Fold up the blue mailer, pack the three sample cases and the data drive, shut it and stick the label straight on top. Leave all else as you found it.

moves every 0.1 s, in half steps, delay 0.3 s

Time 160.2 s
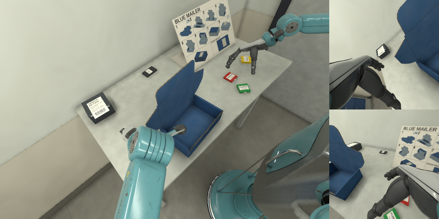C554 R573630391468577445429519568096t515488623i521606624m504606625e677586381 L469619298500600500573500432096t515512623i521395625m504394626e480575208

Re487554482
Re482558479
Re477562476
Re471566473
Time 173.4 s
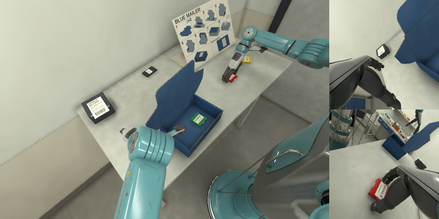C554 R577666415499600499426499432070t515503625i521589626m504587625e637610381 L469619298500600500573500432096t515512623i521395625m504394626e480575208

Rt500504500i500496500m500495500
Rt500504500i500496500m500495500
Rt500504500i500496500m500495500
Rt500505500i500496500m500495500
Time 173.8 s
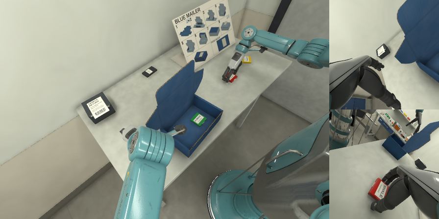C554 R577666415499600500426499432064t516505625i521585626m504583625e637610381 L469619298500600500573500432096t515512623i521395625m504394626e480575208

R500498500i500495500m500495500
R500472500t500505500i500495500m500495500
R500444500t499500500i500494500m501500500
R500434500i500498500m500501500
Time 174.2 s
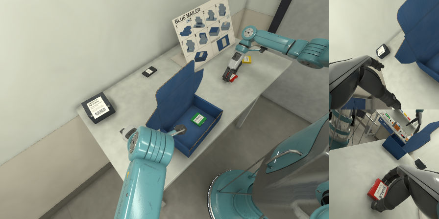C554 R577666415499600500426499432057t515506624i521580626m504578625e637610381 L469619298500600500573500432096t515512623i521395625m504394626e480575208

R500444500t500509500i500495499m500497499
R500468500t501519499i500491498m500494499
Rt502525497i500487497m500492498
Rt502523497
